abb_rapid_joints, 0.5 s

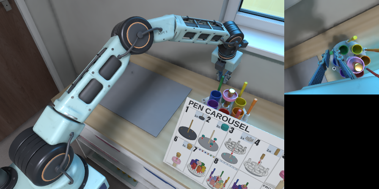R joints 2 61 -39 58 47 54 -31, 739 -227 175, 34 -4 -94, -17 -99 -2, 17. Torso joints 340. Base. Camera -7 -331 822, 53 40 -74, 57 -82 -4
MoveAbsJ [2.0,61.2,-38.6,57.8,47.1,54.4,-31.3], vmax, fine, tool0;
g_MoveTo 17.3;
Set_torso [340.1];
Set_base [0.0,0.0,0.0];

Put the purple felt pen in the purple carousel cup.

MoveAbsJ [2.1,59.3,-39.2,56.2,45.7,57.4,-30.1], vmax, fine, tool0;
g_MoveTo 19.5;
